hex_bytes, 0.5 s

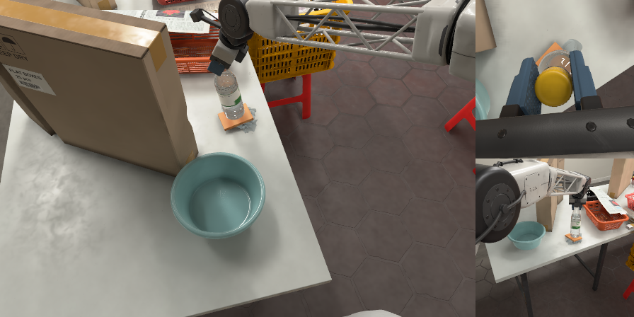R -80 637 705, -41 90 15, 30 -2 95, 31. Camera 1597, -4 84 54, 100 4 0

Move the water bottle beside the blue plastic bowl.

78F80F7B68178AC810FFF
